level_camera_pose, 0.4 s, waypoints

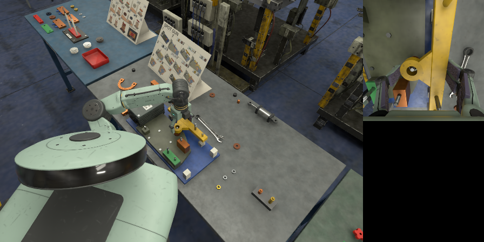R 0 927 703, 1 100 1, 75 -2 66, 95. Base. Camera 1005, 0 79 62, 100 0 0
R500732426501600501575498566095 B500500500

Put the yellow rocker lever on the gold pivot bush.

R500733426501600501575498566083
